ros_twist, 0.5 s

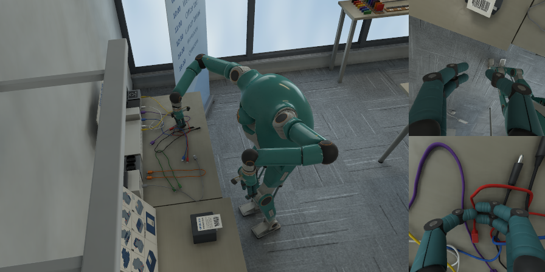R 407 -395 753, -3 -2 -100, -13 99 -1, 0, tips 0 -8 131, 12 6 132, -12 5 131. L 361 405 986, 1 -5 -100, 1 -100 5, 30, tips 0 24 145, 12 -23 146, -12 -23 146. Base. Camera 884 1300 2312, -26 -68 -69, -92 39 -5

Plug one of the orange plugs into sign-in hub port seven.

right_twist: {linear: {x: -0.010, y: 0.004, z: 0.051}, angular: {x: -0.01, y: -0.02, z: -0.13}}
right_gripper: {position: 0.000}
right_thumb: {thumb_x: 0.000, thumb_y: 0.000, thumb_z: 0.000}
right_index: {index_x: 0.000, index_y: 0.000, index_z: 0.000}
right_middle: {middle_x: 0.000, middle_y: 0.000, middle_z: 0.000}
left_twist: {linear: {x: 0.000, y: 0.000, z: 0.000}, angular: {x: 0.00, y: 0.00, z: 0.00}}
left_gripper: {position: 0.030}
left_thumb: {thumb_x: 0.000, thumb_y: 0.000, thumb_z: 0.000}
left_index: {index_x: 0.000, index_y: 0.000, index_z: 0.000}
left_middle: {middle_x: 0.000, middle_y: 0.000, middle_z: 0.000}
cmd_vel: {linear: {x: 0.000, y: 0.000}, angular: {z: 0.000}}
